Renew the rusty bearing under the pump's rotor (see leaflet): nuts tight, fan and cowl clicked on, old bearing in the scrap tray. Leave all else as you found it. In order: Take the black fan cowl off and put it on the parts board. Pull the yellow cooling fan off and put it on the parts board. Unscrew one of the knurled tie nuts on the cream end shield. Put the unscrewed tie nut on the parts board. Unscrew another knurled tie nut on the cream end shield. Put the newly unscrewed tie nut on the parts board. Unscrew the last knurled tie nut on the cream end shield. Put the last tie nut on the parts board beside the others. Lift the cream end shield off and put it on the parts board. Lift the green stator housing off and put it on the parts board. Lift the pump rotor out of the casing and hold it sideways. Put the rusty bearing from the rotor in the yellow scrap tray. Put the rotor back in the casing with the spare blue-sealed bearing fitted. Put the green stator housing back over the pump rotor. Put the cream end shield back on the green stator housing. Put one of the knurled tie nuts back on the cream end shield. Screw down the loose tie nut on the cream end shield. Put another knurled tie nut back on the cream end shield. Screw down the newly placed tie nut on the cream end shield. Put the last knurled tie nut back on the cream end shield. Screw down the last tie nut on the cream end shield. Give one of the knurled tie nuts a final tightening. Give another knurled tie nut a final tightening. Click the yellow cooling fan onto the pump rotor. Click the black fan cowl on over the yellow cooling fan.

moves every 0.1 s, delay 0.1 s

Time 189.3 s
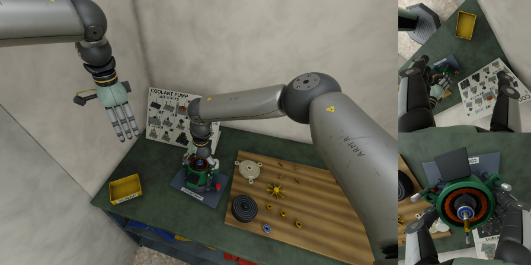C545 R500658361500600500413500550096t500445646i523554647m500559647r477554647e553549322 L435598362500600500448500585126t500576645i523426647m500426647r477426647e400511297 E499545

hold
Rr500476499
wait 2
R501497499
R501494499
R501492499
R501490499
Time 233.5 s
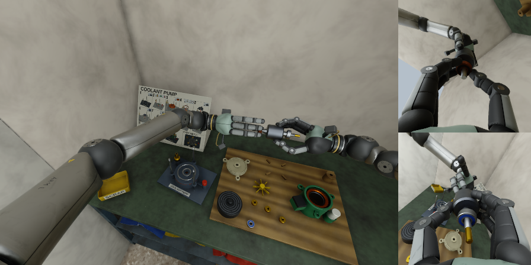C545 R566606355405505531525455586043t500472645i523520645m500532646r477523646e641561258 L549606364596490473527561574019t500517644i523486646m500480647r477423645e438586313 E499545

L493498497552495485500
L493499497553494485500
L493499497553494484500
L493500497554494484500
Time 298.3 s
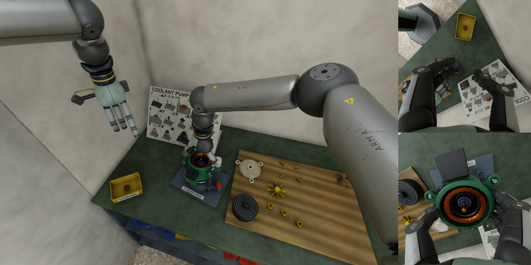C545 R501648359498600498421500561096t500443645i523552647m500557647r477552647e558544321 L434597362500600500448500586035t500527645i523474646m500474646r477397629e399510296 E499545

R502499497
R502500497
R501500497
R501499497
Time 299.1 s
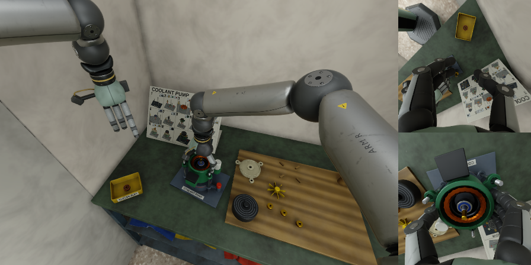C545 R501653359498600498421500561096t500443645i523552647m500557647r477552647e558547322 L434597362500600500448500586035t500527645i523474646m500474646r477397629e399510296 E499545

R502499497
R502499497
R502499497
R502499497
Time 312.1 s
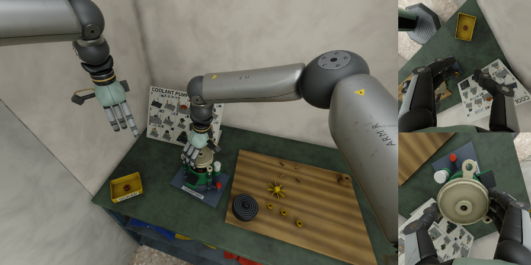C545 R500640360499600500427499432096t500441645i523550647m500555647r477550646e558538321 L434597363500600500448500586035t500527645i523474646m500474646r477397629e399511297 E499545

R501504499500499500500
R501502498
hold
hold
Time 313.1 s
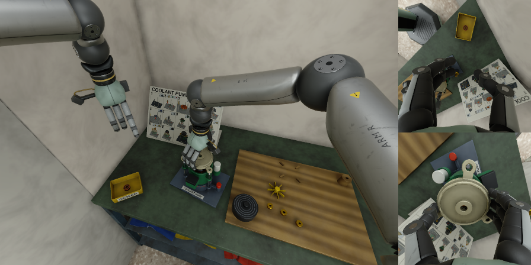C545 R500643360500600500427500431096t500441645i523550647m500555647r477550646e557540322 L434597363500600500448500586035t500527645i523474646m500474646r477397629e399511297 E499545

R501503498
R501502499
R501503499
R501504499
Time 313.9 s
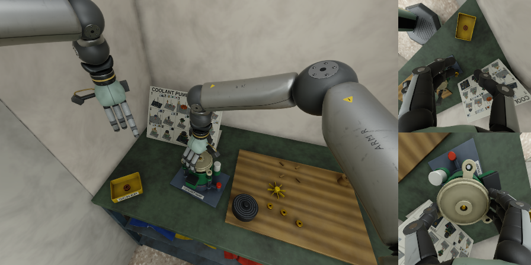C545 R500647360500600500427500431096t500441645i523550647m500555647r477550646e557543322 L434597363500600500448500586035t500527645i523474646m500474646r477397629e399511297 E499545

R502503499
R501503499
R501503498
R501503498
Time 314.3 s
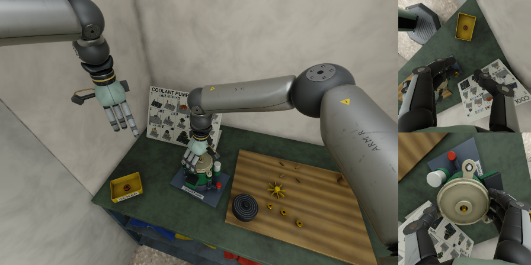C545 R500649360500600500427500431096t500441645i523550647m500555647r477550646e556544322 L434597363500600500448500586035t500527645i523474646m500474646r477397629e399511297 E499545

R501505498
R501507499
R501498499
hold
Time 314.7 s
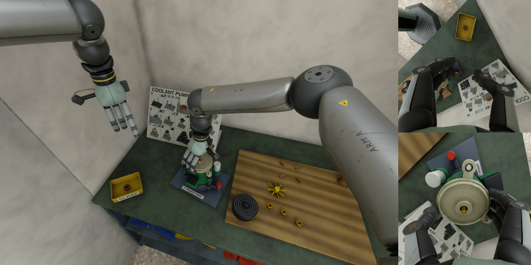C545 R500650361499600500427500431096t500441645i523550647m500555647r477550646e556545323 L434597363500600500448500586035t500527645i523474646m500474646r477397629e400511298 E499545

R501497499
Rt500544495i500476498m500475499r500475498
hold
hold
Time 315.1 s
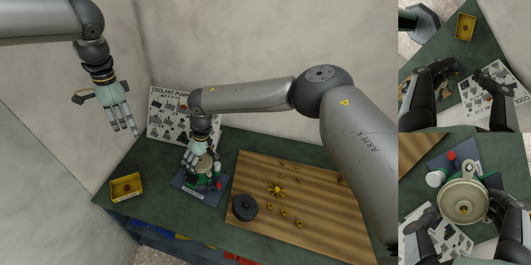C545 R500650360500600500427500431096t500441645i523550647m500555647r477550646e556545322 L434597362500600500448500586035t500527645i523474646m500474646r477397629e399511297 E499545

R501499498
R501501498
R501503498t500543495r500476498
R501505498
R501507498
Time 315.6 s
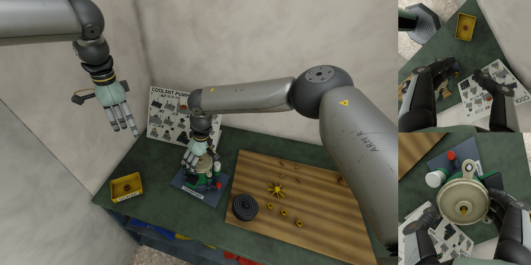C545 R500650360499600500427500431096t500441645i523550646m500555646r477550646e556545323 L434597363500600500448500586035t500527645i523474646m500474646r477397629e399511297 E499545

R501509499t500542496i500477498m500477499
R502510499t500541497i500478499m500477500r500478499
R502509499m500478500
Rt500540497i500479499
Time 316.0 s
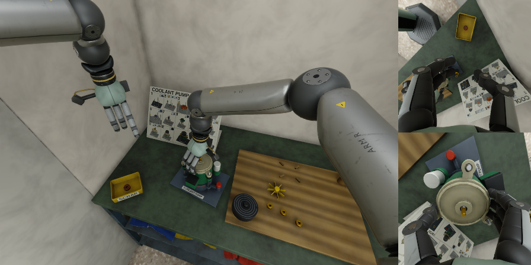C545 R500651361499600500427500431096t500440644i523549646m500554646r477550646e556546323 L434597363500600500448500586035t500527645i523474646m500474646r477397629e400511298 E499545

Rt500539497r500479499
R502503499
R502499498
hold
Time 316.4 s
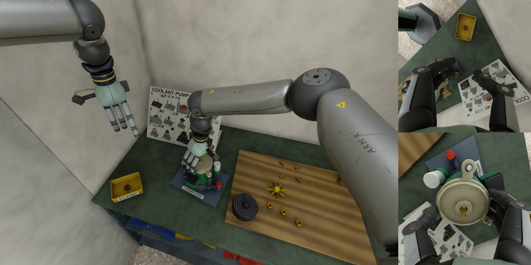C545 R500651361499600500428500431096t500440644i523549646m500554646r477550646e556546323 L434597363500600500448500586035t500527645i523474646m500474646r477397629e400511298 E499545

hold
R502499498
hold
hold
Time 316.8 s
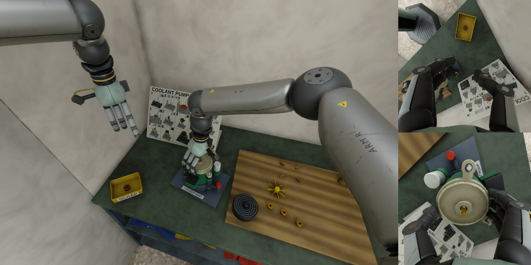C545 R500651360499600500427500431096t500440644i523549646m500554646r477550646e556546322 L434597363500600500448500586035t500527645i523474646m500474646r477397629e400511297 E499545

R501500499t500530500i500484499m500484500r500484499
Rt500510501i500495500m500494500r500494500
Rt500499500i500501500m500501500r500501500
hold
R501500499i500501500m500501500r500501500
Rt500499500m500501500r500501500
Rt500498500i500503500m500503500r500503500
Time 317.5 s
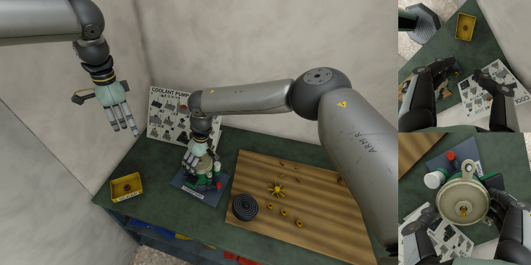C545 R500651360499600500427500431102t500437644i523552646m500557646r477552646e556546323 L434597363500600500448500586035t500527645i523474646m500474646r477397629e399511297 E499545

Rt500496500i500508500m500507500r500508500
Rt500495500i500512500m500509500r500511500
Rt500495500i500512500m500510500r500512500
Rt500497501m500506500
Rt500499501m500502500r500504500
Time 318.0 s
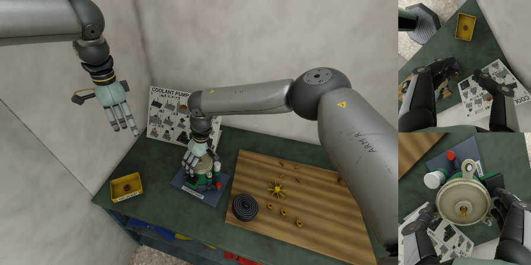C545 R500651360500600500427500431117t500432644i523564646m500567646r477564646e556546322 L434597363500600500448500586035t500527645i523474646m500474646r477397629e400511297 E499545

Rm500499500
Rm500498500
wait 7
R501498499
hold
R501494499
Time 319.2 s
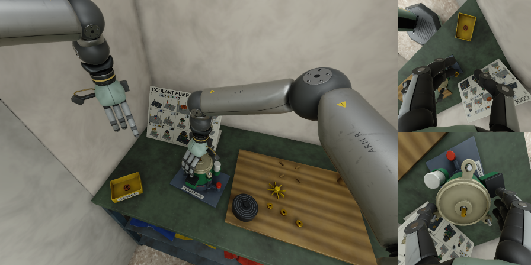C545 R500651360500600500427500431117t500432645i523566646m500566646r477566646e556546322 L434597363500600500448500586035t500527645i523474646m500474646r477397629e399511297 E499545

R501489498
R501483498
R501480498
R501482499
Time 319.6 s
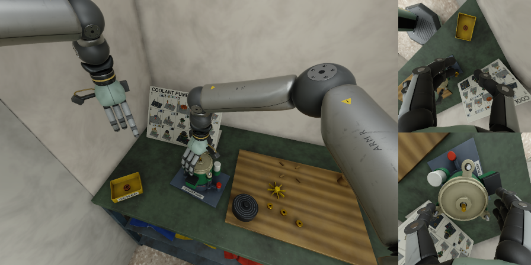C545 R500647360500600500427500431117t500432645i523566646m500566646r477566646e557544322 L434597363500600500448500586035t500527645i523474646m500474646r477397629e400511297 E499545

R501487499
R501493499
R501497499
hold
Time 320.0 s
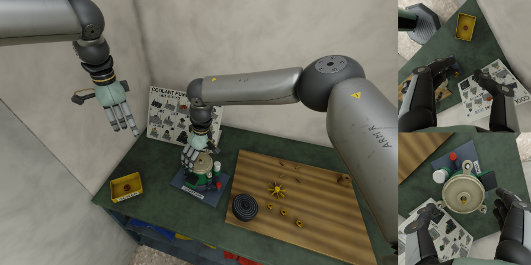C545 R500641360500600500427500431117t500432645i523566646m500566646r477566646e558540322 L434597363500600500448500586035t500527645i523474646m500474646r477397629e399511297 E499545

hold
Ri500502500r500502500
Rt500498500i500509498m500502500r500509498
Rt500495500i500525491m500505500r500525491
Rt500494500i500526489m500507500r500526489
Rt500495500i500526486r500525486
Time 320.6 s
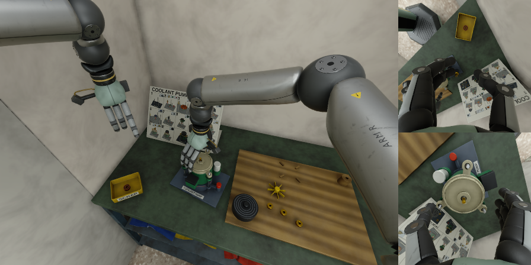C545 R500641360500600500427500431121t500430645i523575644m500568646r477576644e558540322 L434597363500600500448500586035t500527645i523474646m500474646r477397629e399511297 E499545

Rt500497500i500516489r500516489
hold
Ri500503497
Ri500503497
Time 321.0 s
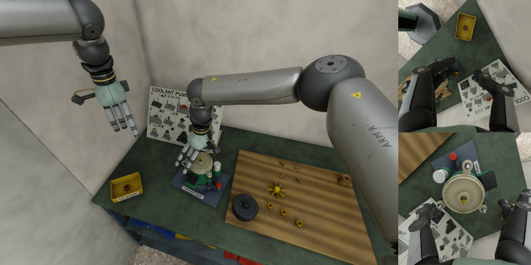C545 R500641360500600500427500431126t500425645i523600631m500574646r477601630e558540322 L434597363500600500448500586035t500527645i523474646m500474646r477397629e399511297 E499545

R503495497500499500500t500504500i500503497m500495500
R508490495500498500500t500507500m500492500
R518490491500495500500t500510500m500490500
R532496484500492500500t500511500m500490500e532489496
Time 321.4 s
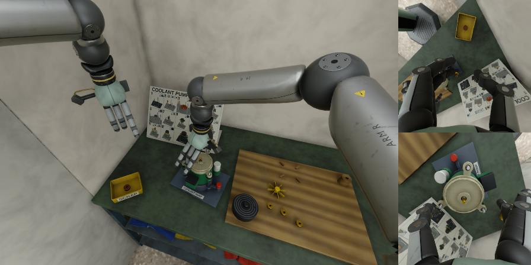C545 R501640359500600500428500430123t500428645i523599632m500569647r477602630e560539322 L434597363500600500448500586035t500527645i523474646m500474646r477397629e400511297 E499545

R542503479500489500500t500510500m500489500
R546509476500486500500t500508500m500489500
R547514476500483500500t500506499m500488500
R545515477500482500500t500506499m500488500
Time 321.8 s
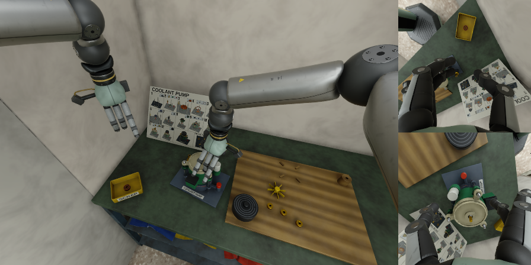C545 R518641352500600500441500419099t500439645i523599633m500556646r477602629e576536319 L434597363500600500448500586035t500527645i523474646m500474646r477397629e399511297 E499545

R543516477500480500500t500507499m500488500
R544518477500478500500t500508500m500488500e533501487
R544518477500477500500t500508500m500488500e536508485
R544518477501476499500t500509500m500488500e538515483
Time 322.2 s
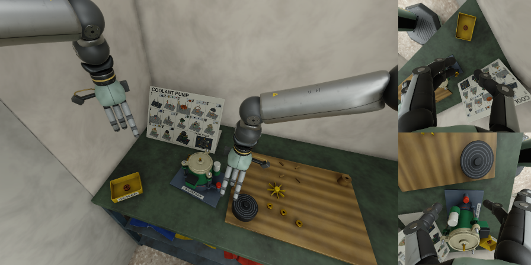C545 R537648342500600500468500405078t500446645i523599633m500542646r477602629e593536314 L434597363500600500448500586035t500527645i523474646m500474646r477397629e399511297 E499545

R544519477501476499500t500509500m500488500e539524480
R544520478500476499500t500510500m500488500e542530475
R544520478500475500500t500509500m500495500e540529471
R543520478500476500500t500510500m500495500e535522470
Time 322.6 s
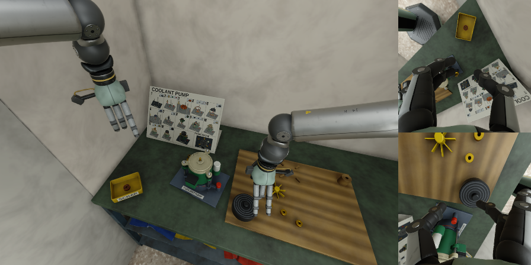C545 R556657333500600500504500400056t500455645i523599633m500529647r477602629e611545304 L434597363500600500448500586035t500527645i523474646m500474646r477397629e399511297 E499545

R543520477500478499500t500510500m500497500e532518469
R543520477500479499500t500512500e529517467 Le503501504
R542521478500480500500t500512500e527514465
R542521478501483500500t500504499i500503497m500492498e523514464
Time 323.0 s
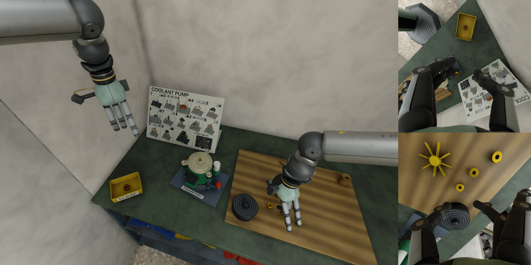C545 R574666323500600500537500407040t500466645i523599633m500524647r477602629e627554290 L433597363500600500448500586035t500527645i523474646m500474646r477397629e399511297 E499545

R541521478501485499500t500514496i500501499m500476491r500496504e520511466
R538519480500488499500t500502500i500504496m500501500r500501500e515509471
R530515484500492500500t500504500i500504496m500501501
R521510488500495500500t500499502i500504496m500513505
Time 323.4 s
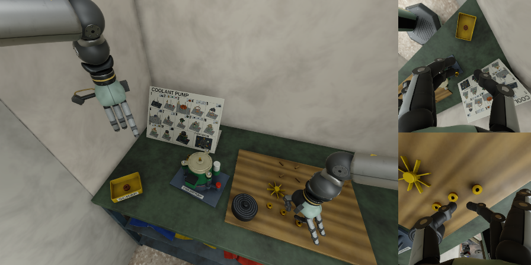C545 R592676315500600500557500418015t500477643i523598633m500510642r477601631e636559274 L433597363500600500448500586035t500527645i523474646m500474646r477397629e399511298 E499545

R512505493500497499500m500507502e504505490
Ri500506494
hold
hold
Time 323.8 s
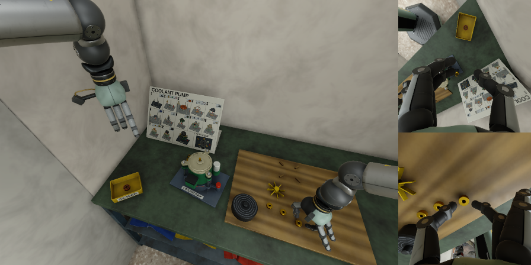C545 R598679312500600500561500421028t500476645i523598633m500522647r477602630e638561269 L433597363500600500448500586035t500527645i523474646m500474646r477397629e399511298 E499545

R499499499i500504496
hold
R498499499i500504496
Ri500504496
hold
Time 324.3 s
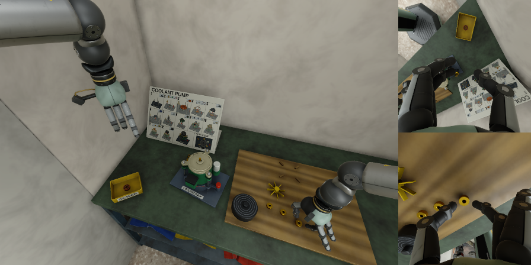C545 R598679312500600500561500421029t500476645i523599633m500523647r477602630e638561269 L433597363500600500448500586035t500527645i523474646m500474646r477397629e399511298 E499545

hold
R498500498500515500500i500504496
R498501498500529500500
R498501498500534500500
